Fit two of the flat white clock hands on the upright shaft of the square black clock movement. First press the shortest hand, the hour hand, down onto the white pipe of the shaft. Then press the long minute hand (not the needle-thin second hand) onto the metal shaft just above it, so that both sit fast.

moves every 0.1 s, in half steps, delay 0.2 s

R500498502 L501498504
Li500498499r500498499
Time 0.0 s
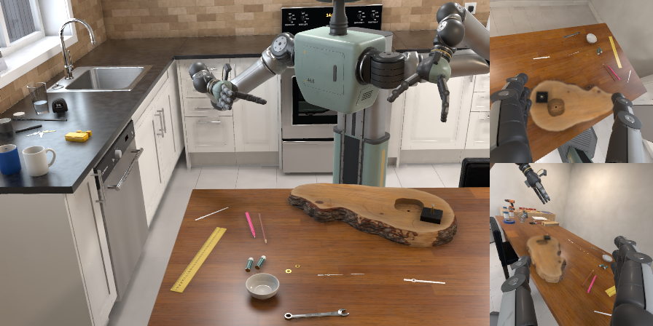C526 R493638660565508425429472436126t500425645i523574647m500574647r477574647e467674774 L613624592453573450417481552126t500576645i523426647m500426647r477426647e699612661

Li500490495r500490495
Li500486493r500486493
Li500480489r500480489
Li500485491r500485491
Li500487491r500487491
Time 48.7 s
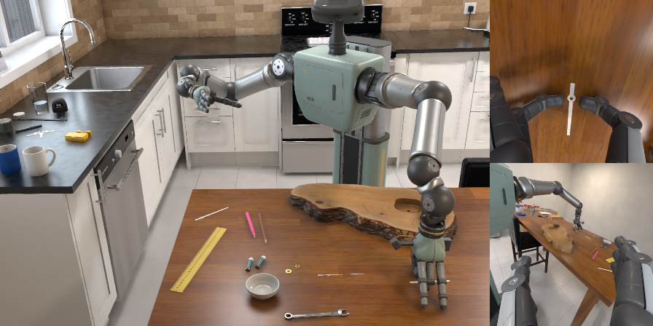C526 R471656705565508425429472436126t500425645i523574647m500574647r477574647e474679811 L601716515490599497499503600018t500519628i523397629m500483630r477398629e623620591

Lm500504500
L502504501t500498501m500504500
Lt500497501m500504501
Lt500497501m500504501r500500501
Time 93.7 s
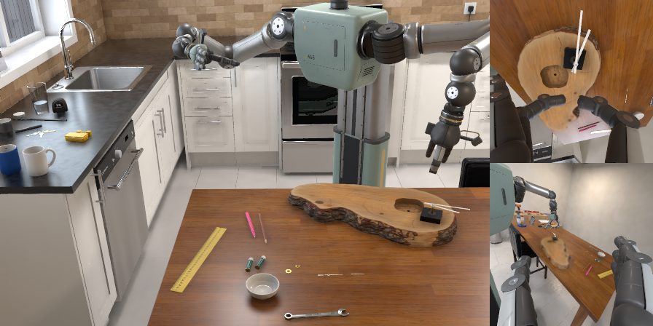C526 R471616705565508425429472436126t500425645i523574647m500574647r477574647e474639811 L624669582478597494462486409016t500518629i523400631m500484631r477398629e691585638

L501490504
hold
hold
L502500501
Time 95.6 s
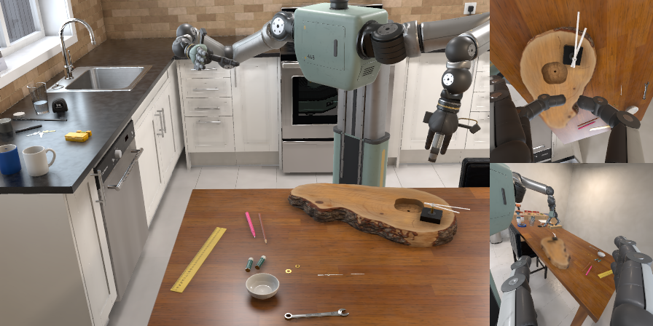C526 R471616705565508425429472436126t500425645i523574647m500574647r477574647e474639811 L624663584478597490461482409016t500518629i523400631m500484631r477398629e692581642

done
